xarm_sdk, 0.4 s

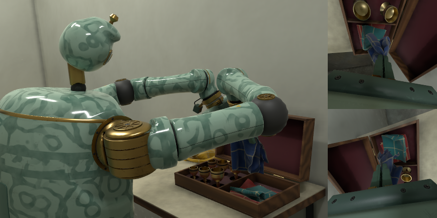R 611 -105 210, 37 -1 -93, -93 2 -37, 3. L 607 -36 212, 33 -37 -87, 93 -3 36, 2. Base. Camera -314 -914 586, 58 79 -21, 79 -60 -8
right.set_servo_cartesian([611.0, -104.5, 209.8, -158.0, -0.1, -91.1])
right.set_gripper_position(23)
left.set_servo_cartesian([607.1, -35.6, 211.7, 157.5, 19.7, 80.4])
left.set_gripper_position(16)
base.move(0.0, 0.0, 0.0)

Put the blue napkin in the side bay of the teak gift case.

right.set_servo_cartesian([644.9, -112.8, 197.0, -152.8, 0.0, -91.1])
right.set_gripper_position(41)
left.set_servo_cartesian([640.9, -44.2, 198.1, 151.8, 18.6, 78.4])
left.set_gripper_position(0)
base.move(0.0, -0.2, 0.0)
